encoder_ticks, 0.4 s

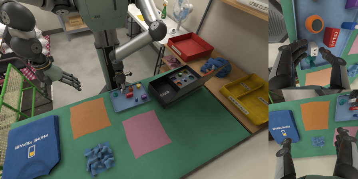R joints 135 46 -136 106 -71 25 52, 515 -326 355, 0 0 -100, 0 100 0, 126, tips 0 -75 145, 23 74 147, 0 74 147, -23 74 147. L joints 80 0 -124 105 -63 -35 15, 390 -8 42, 29 1 -96, 96 1 29, 34, tips 0 26 145, 23 -25 147, 0 -25 147, -23 -25 147. Torso joints 833. Base. Camera 955 -128 820, -55 21 -81, 35 94 0
3579,2576,497,3258,1242,2328,2638,126,0,-75,145,23,74,147,0,74,147,-23,74,147,2954,2049,632,3238,1326,1651,2219,34,0,26,145,23,-25,147,0,-25,147,-23,-25,147,833,0,0,2048

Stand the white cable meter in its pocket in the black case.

3579,2576,497,3257,1242,2328,2638,126,0,-75,145,23,74,147,0,74,147,-23,74,147,2954,2050,632,3238,1327,1652,2218,20,0,20,145,23,-20,147,0,-18,147,-23,-20,147,833,0,0,2048
